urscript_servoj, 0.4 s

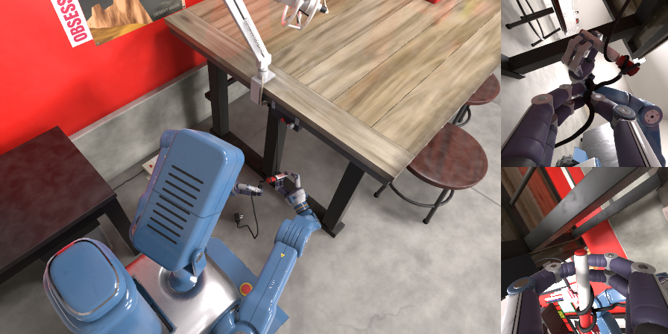R joints 107 -17 71 129 -90 62, 647 124 359, 26 92 30, -43 39 -82, 11, tips 0 -17 131, 12 11 131, -12 11 130. L joints 118 31 108 90 -86 -17, 537 153 307, 48 -86 16, -39 -5 92, 0, tips 0 6 146, 12 -8 146, -12 -5 147. Torso joints 15. Camera -26 -311 1491, 43 40 -81, 71 -70 3
servoj([1.8749, -0.3015, 1.2422, 2.2530, -1.5778, 1.0841]) # right
rq_move(233) # right
set_thumb([0.000, -0.017, 0.131]) # right
set_index([0.012, 0.011, 0.131]) # right
set_middle([-0.012, 0.011, 0.130]) # right
servoj([2.0594, 0.5437, 1.8932, 1.5770, -1.4971, -0.2922]) # left
rq_move(255) # left
set_thumb([0.000, 0.006, 0.146]) # left
set_index([0.012, -0.008, 0.146]) # left
set_middle([-0.012, -0.005, 0.147]) # left
set_torso([0.015])

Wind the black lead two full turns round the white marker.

servoj([1.8755, -0.3015, 1.2428, 2.2534, -1.5783, 1.0882]) # right
rq_move(255) # right
set_thumb([0.000, 0.007, 0.113]) # right
set_index([0.012, -0.007, 0.120]) # right
set_middle([-0.012, -0.007, 0.119]) # right
servoj([2.0702, 0.5554, 1.7316, 1.5552, -1.4902, -0.1212]) # left
set_thumb([0.000, 0.002, 0.146]) # left
set_index([0.012, -0.002, 0.146]) # left
set_middle([-0.012, 0.000, 0.147]) # left
